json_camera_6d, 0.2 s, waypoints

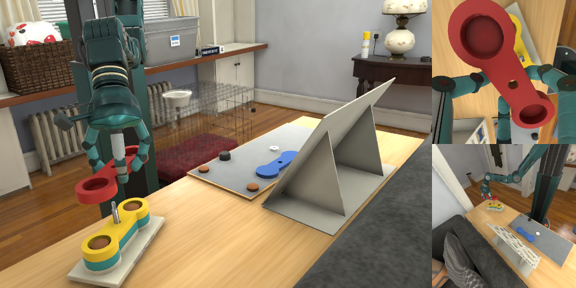R -176 48 659, 2 92 40, -27 -38 88, 47, tips 0 -28 150, 36 21 153, -23 13 150. Base. Camera 490, -5 -92 -38
{"arm": {"position": [-0.176, 0.048, 0.659], "rotation": [-0.964, 0.122, -0.237, -0.266, -0.384, 0.884], "gripper": 0.047, "thumb": [0.000, -0.028, 0.150], "index": [0.036, 0.021, 0.153], "middle": [-0.023, 0.013, 0.150]}, "base": [0.000, 0.000, 0.000]}

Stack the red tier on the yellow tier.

{"arm": {"position": [-0.177, 0.051, 0.656], "rotation": [-0.970, 0.106, -0.220, -0.244, -0.377, 0.893], "gripper": 0.032, "thumb": [0.000, -0.017, 0.146], "index": [0.011, 0.006, 0.144], "middle": [-0.009, 0.005, 0.143]}, "base": [0.000, 0.000, 0.000]}
